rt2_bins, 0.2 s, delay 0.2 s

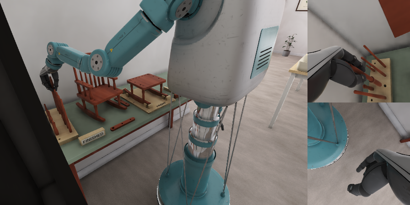R 36 -299 542, -66 -6 -75, 74 7 -67, 24, tips 15 19 124, 16 74 126, 6 43 74. L 592 495 915, 0 0 -100, -82 -58 0, 1, tips 15 -38 124, 24 -58 125, 6 -51 124. Base. Camera -310 647 1260, 63 -60 -49, -69 -73 0

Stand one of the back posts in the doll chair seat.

0 128 128 128 128 128 128 190 128 128 128 128 128 128 128 128 128 120 115 161 131 126 120 255 128 128 128 128 128 128 128 128 128 128 128 128
